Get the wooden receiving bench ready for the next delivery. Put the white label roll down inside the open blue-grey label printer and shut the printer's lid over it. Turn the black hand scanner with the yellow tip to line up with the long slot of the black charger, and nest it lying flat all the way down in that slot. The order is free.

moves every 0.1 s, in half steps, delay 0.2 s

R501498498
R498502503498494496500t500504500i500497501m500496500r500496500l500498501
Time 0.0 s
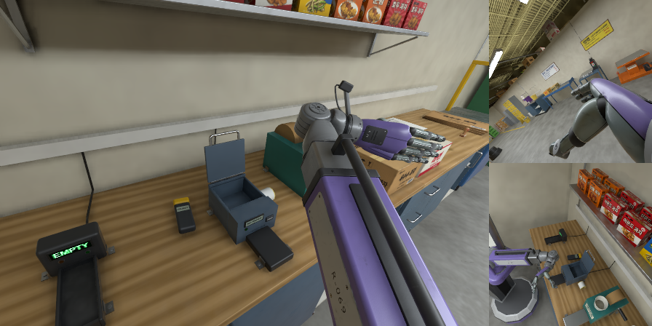C531 R595543365587520546549489413093t515490622i521603619m504605623r487605619l472601598e539548341

R492508514495484492500t500505500i500496501m500495500r500495500l500497502
R484514530492472486500i500496501m500495500
R474520545488460478500t500504500m500495500r500496500
R469524565482454475500t500504500m500496500r500496500l500497501
R466526582481452474500m500497500l500497502
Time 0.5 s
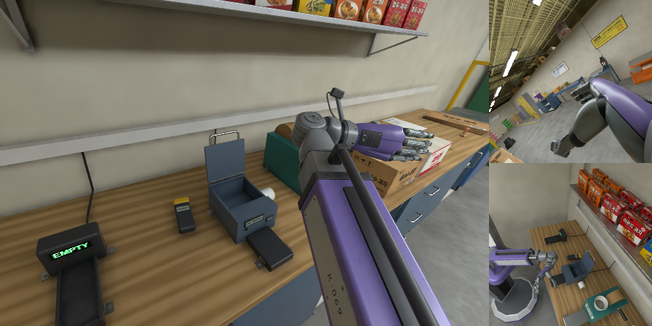C531 R593545370581516557559481421089t515495622i521599620m504600623r487600620l472599600e538551339

R464530596479450473500i500499501l500498501
R462532596479448473500i500496501l501500500
R461536593476448474500i500497501l500499500
R460538591475446473500
R462542585473444472500
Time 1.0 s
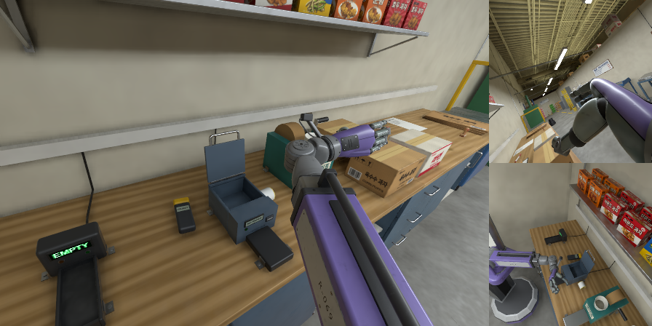C531 R581554396550513585578450462083t515499622i521596621m504596623r488597620l472596601e537567338

R462544577471444470500
R463548564470444472500l500501500
R459550555469444474500
R459554540467444473500
R457554528467446473500
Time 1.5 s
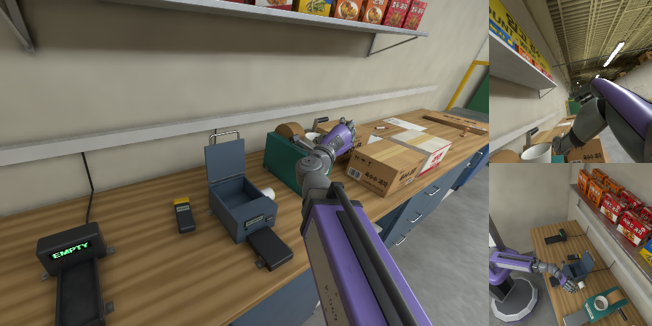C531 R570565414515526595571430508082t515499622i521596621m504596623r488597620l472596601e544574338

R455558519466446475500
R453558518465444476500
R456562525464446478500
R458566538463446480500
R460568546462446479500
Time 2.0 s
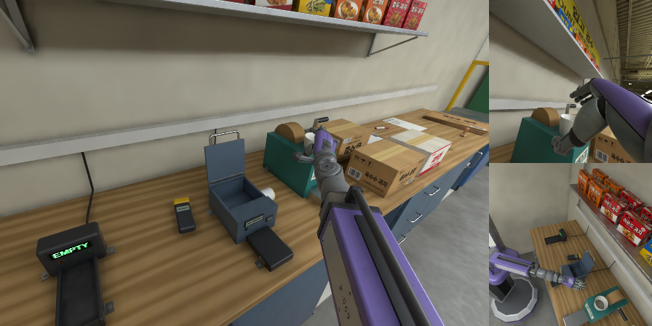C531 R556582422479556580534428560082t515499622i521596621m504596623r488597620l472596601e557577340

R461570549460446480500
R464570543459448482500
R465572537458448484500
R468574532457448483500
R470576529456450484500
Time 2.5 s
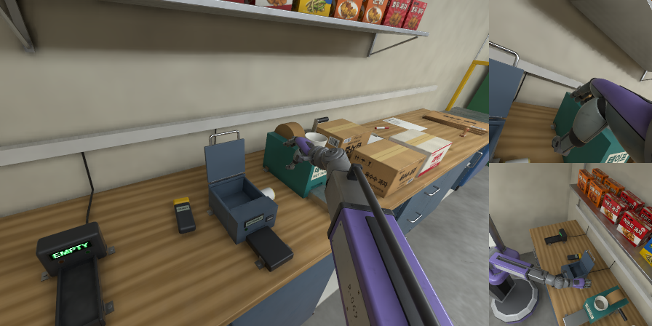C531 R544602432462583541489451587082t515499622i521596621m504596623r488597620l472596601e566576363

R472574523456452487500
R476572516458454488500
R480566509461460490500
R483558504466468493500
R487544499476476497500
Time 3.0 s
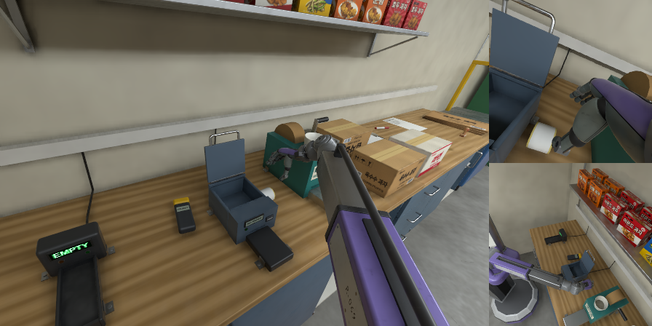C531 R537622436465594493449488585082t515499622i521596621m504596623r488597620l472596601e568580393

R492532497485484498500
R497516498492492497500
hold
R501498498
hold
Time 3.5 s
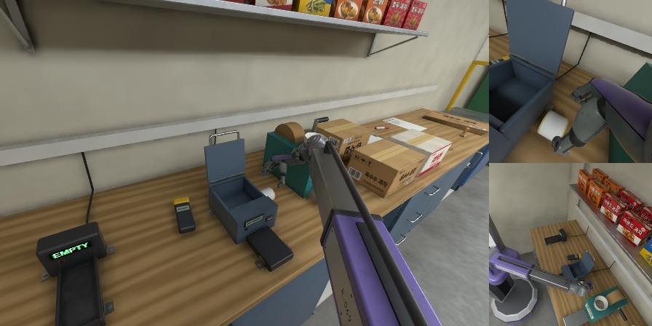C531 R535630435470592476438500579082t515499622i521596621m504596623r488597620l472596601e567584402

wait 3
R502496497
hold
R502496497
hold
hold
R494514491t500502500i500499500m500498500r500499500l500499501
R487534487t500504500i500496501m500496500r500496500l500497502
R482550484i500497501
